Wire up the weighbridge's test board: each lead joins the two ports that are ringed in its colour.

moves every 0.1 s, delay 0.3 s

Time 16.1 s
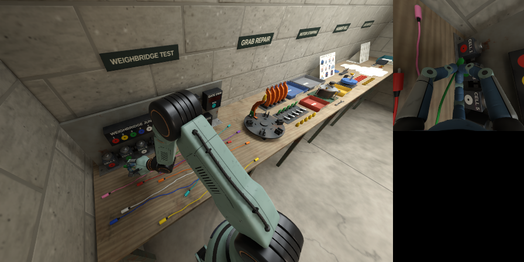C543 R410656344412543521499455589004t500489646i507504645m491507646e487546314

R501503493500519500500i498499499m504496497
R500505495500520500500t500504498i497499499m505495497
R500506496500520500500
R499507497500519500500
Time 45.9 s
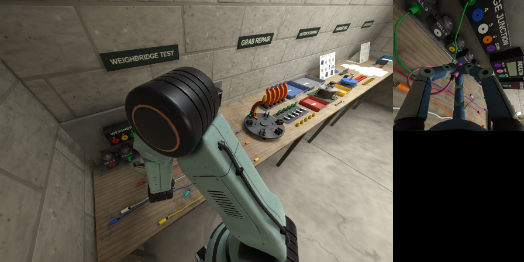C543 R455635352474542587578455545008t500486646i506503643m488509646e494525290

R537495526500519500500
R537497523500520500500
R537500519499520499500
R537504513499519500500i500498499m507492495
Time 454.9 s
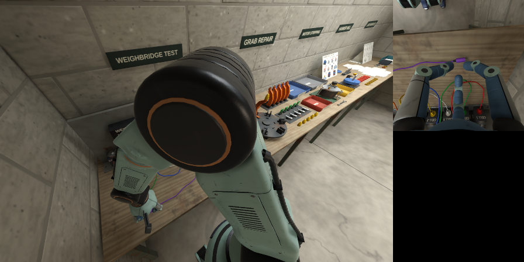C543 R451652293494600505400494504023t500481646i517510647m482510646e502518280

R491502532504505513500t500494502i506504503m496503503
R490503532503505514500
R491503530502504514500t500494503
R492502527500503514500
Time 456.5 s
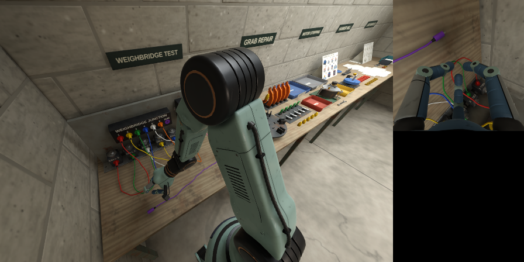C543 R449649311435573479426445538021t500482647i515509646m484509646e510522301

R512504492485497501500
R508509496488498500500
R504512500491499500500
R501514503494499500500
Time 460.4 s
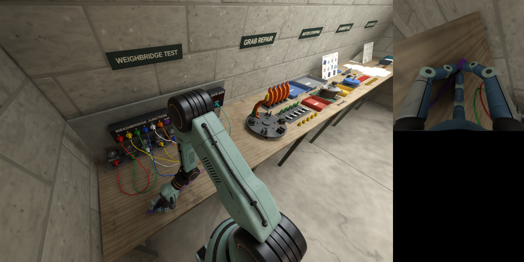C543 R450673300433557452426459554010t500489645i513508646m490509646e496551326

Ri496498500
Rt500500501i498499499m502496499
Rt500501500i497498497m504495498
R500502500500500500500
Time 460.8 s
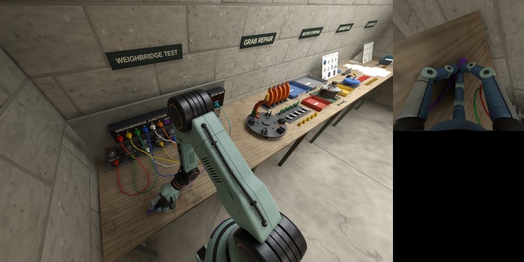C543 R450674300433557452426459554007t500490645i510506647m491508646e496551326

R500502500497500503500i497498498
R500502501495500507500
R501501501494500509500
R501500501494500509500
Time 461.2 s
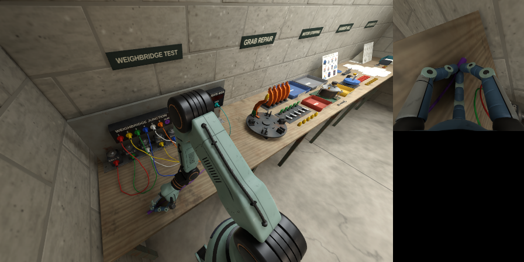C543 R450674300433556452427459554006t500490645i510506646m491508646e496552327

R501498500496500506500
R500495499
R500490500
R500485500
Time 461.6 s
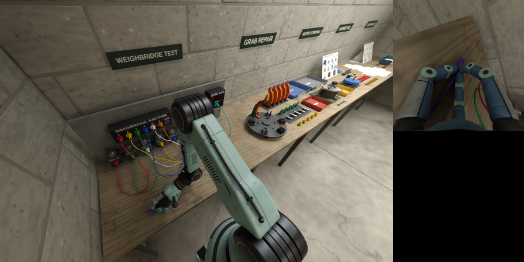C543 R450673300427544448432455558005t500489645i508504645m492507646e497559333

R500480500
R500478500
R501486500
hold
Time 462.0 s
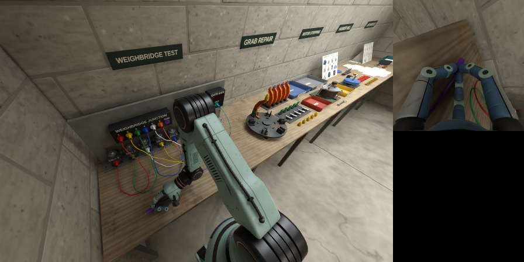C543 R450668300426543448432455558005t500489646i508504645m491507646e499553330

R500500500
R499500500
R500498501
R503492505500502500500
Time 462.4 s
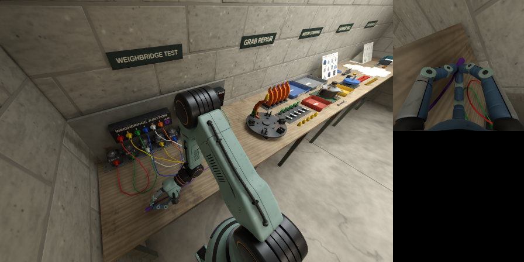C543 R451663300426543448432455558005t500489646i508504645m491507646e500549328

R506485509500504500500
R509479513500506500500
R511474516500508500500
R513468520500509500500
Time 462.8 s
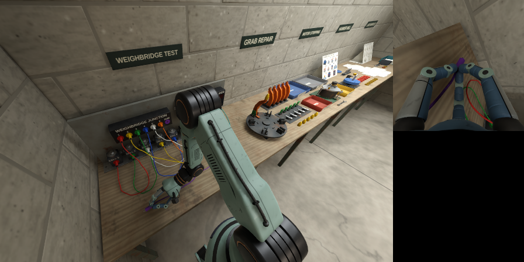C543 R451662301426543448433455559005t500489646i508504645m491507646e502548328

R515464523500510500500
R516461525500511500500
R518460528500512499500
R520462532500514499500
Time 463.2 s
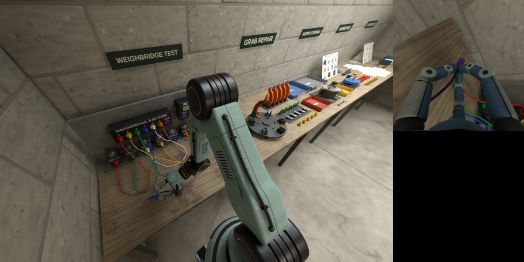C543 R456648310420543459441455567005t500489646i508504645m491507646e514534321

R521467535500516500500t500503499i498499499m504496498
R523474538500517500500m504496497
R525479541500518500500m504496498
R525483543500518500500m504496497
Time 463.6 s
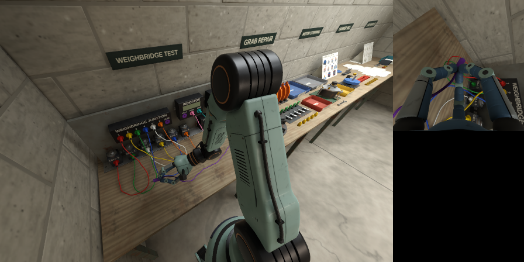C543 R464632323414544475455455577005t500489646i508504645m491507646e526521309

R525485543500518500500t500504498i497499498m505496497
R525485544500519500500
R525485543500520499500
R523487541500519499500i498499499
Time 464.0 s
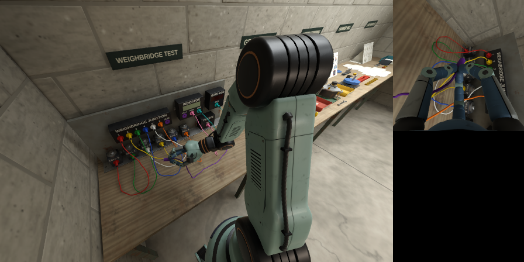C543 R474623342410545499476456586004t500489646i508504645m492506646e534517304

R520489540501519500500
R516494537501519500500
R513499534500520499500
R509504530500519499500
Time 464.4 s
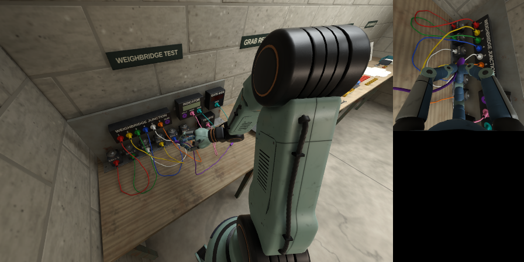C543 R484618359413545520498456590003t500489646i507504644m492506646e537515301

R506507528500519500500
R504508527500519500500
R504508527500519499500
R504508527499519499500
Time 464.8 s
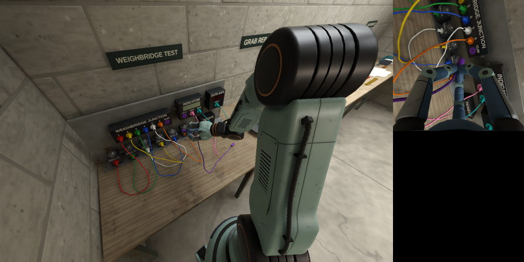C543 R490617376424546547526456586003t500489646i506504644m492506646e537515301

R503508527499519500500
R503508525500517500500
R502508522500514499500
R498507522500512499500
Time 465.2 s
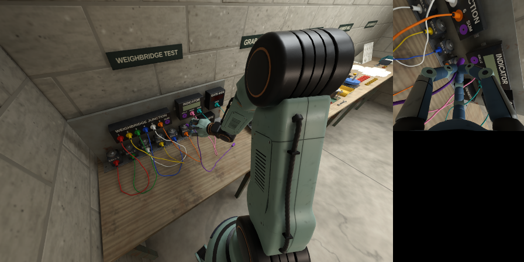C543 R493621389440547565549456576003t500489646i506504644m492506646e533517304

R495506521500509500500
R493506518500505500500
R493504514t500502499i500500501m503497498
R496502508
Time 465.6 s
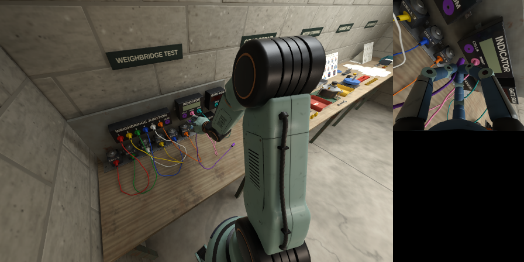C543 R494623398453547575561456566003t500489646i506504644m492506646e530519307

hold
hold
hold
R497501503502500501500
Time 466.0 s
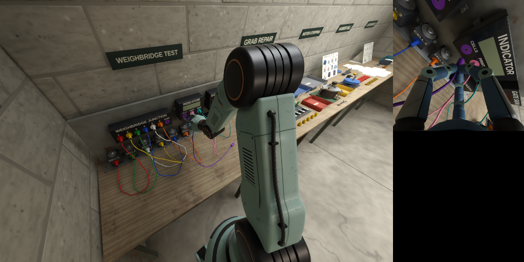C543 R491625405457547577564456563003t500489646i507504644m492507646e528522311

R494502507503500501500
R493502510503499502500
R493501511504498502500
R494501510
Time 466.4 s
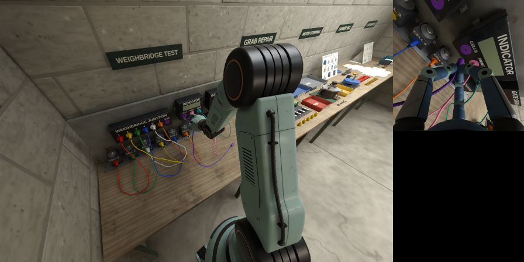C543 R491625406456546578565456562003t500489646i507504645m492507646e527523313

R494501509
R494500508
R495500507
hold
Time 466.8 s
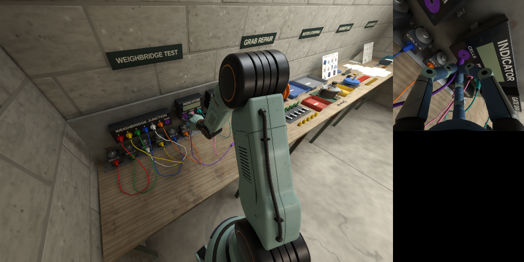C543 R488626409454542579564454562003t500489646i507504645m492507646e526525316

hold
R499500502t500504499i499500500m504496498
Ri499499499m505496497
Rt500504498
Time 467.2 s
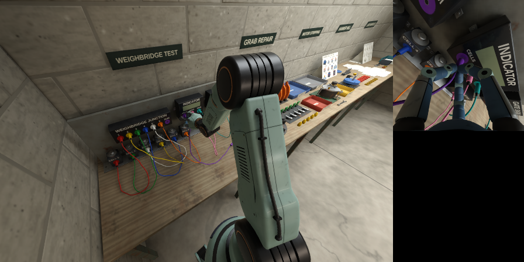C543 R486626412454542579564454562003t500489646i506504645m491506646e525526317

Rt500504498i498499499
R498500501501500501500t500505498m506495497
R498501502505500503500t500506498i496498498m508495496
R498502503510499506500
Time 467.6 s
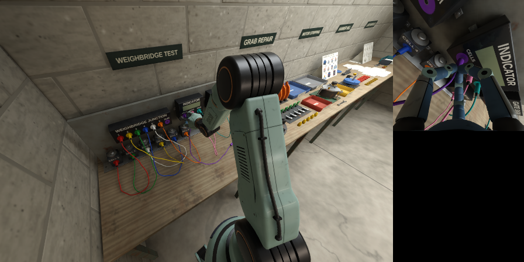C543 R486626412454542579564454562003t500489646i506503644m491506646e525526317

R498502504512498507500
R498502505513498508500t500506497m508494495
R497502505514499508500
R496502506514499508500
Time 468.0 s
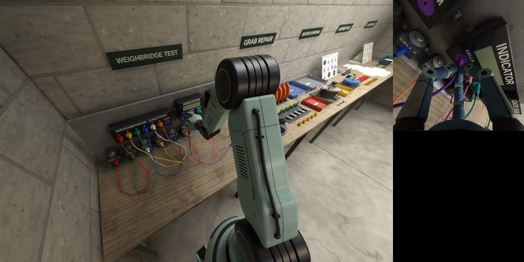C543 R486626412452534581566453559002t500490646i505503644m491506646e525529320

R494501508510499506500
R493501511
R490500513
R489500515t500503499i499498499m508493496
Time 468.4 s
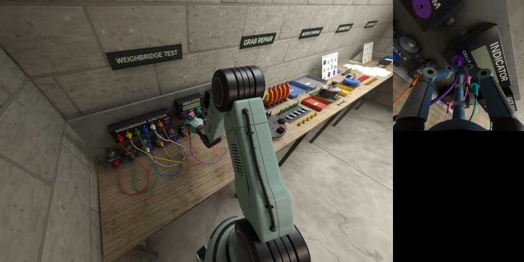C543 R486626413448511585571451550001t500491645i504503644m491507646e523538330

R490500515
hold
R494499510
R496500506
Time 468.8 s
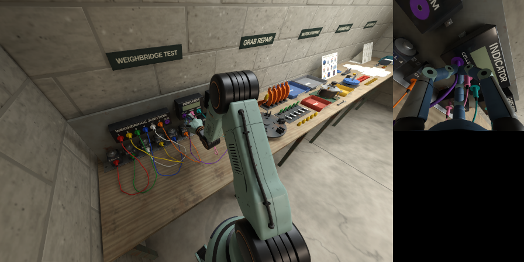C542 R485626415448510585571451549002t500491645i504503643m490508646e523539331

R498500503
R500500501
R501500499
R501500498
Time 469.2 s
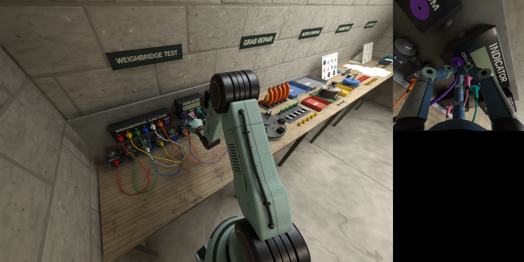C543 R485626414448510585572451549002t500490645i504503643m490507646e523539330

R501500498m508494496
Rt500502499i502501501m505495497
Rm505496497
Rt500503499i501501501m506495497
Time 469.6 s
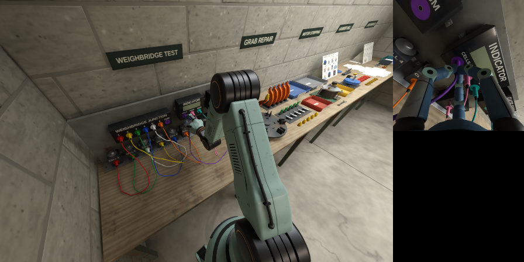C543 R486626413448509585572450549002t500490646i504502643m490507647e524539330

hold
Rt500502499i501501500m504496497
Rt500497500i506503502m499499499
Rt500493500i510505502m494502499
Rt500493500i509505502m493503500
hold
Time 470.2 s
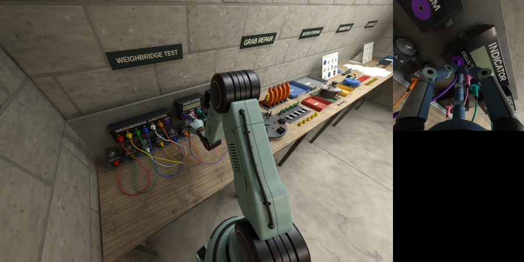C543 R486626413448509585572450549004t500489646i506504644m491507647e524539330

hold
Rm499500500
R500499500
R502495497
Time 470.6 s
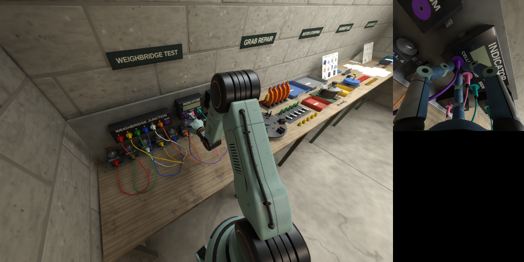C543 R486626412448509585571450549020t500482646i515509646m484509647e524539330

R505489493
R510486485499500499500
R514488476496500497500
R520490467494500496500
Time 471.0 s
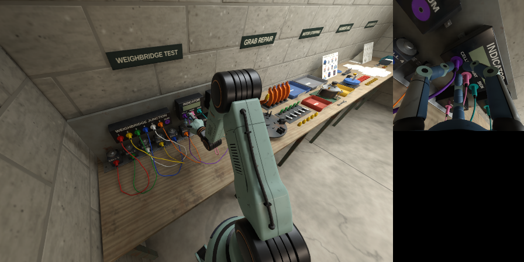C543 R487625411448509585572450549021t500482646i516509646m484509647e524538329

R525492462492500496500
R533496470491503495500
R543501483491508494500
R550505497491512495500
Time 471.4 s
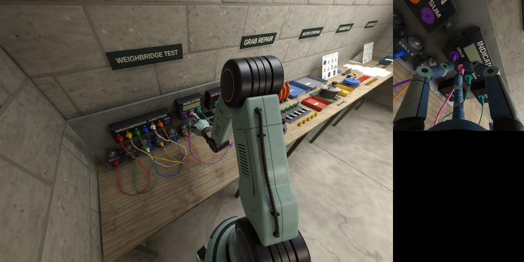C543 R494620400448517584569451553021t500482646i516509646m484509647e528529321

R551509507491515496500
R551512512491517497500
R549514513491517497500
R547517512492517498500
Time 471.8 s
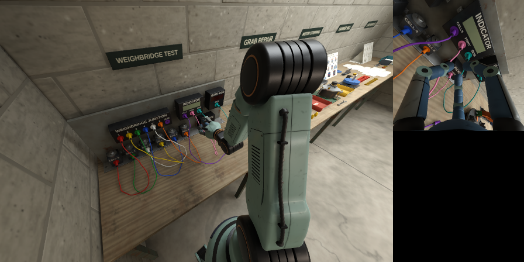C543 R516622395464533587574453548021t500482646i516509646m484509647e536520310

R544520512493518499500
R541523511493519499500
R537524510494519499500
R530526507495519500500
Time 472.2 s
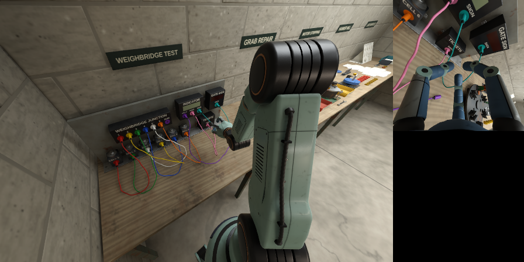C543 R534628400484543589582455537021t500482646i516509646m484509647e539520311

R524528504496520500500
R516530500496520500500
R509532495496520501500
R501534491497519501500
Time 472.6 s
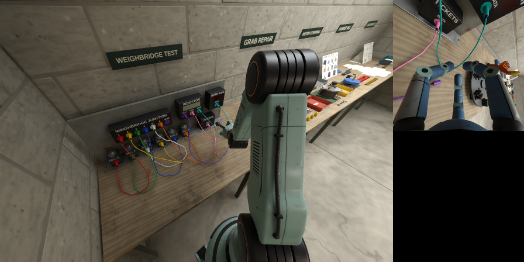C543 R551640403511551585589457514021t500482646i516509646m484509647e540527320

R496534487498518500500
R497535484498517500500
R500533483498514501500
R503526484498510501500
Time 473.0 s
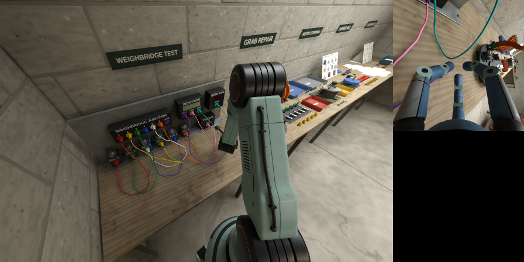C543 R554653400531554578591459493021t500482646i516509646m484509647e535533327

R505520487498506501500
R504511493499503501500
R502504498
hold
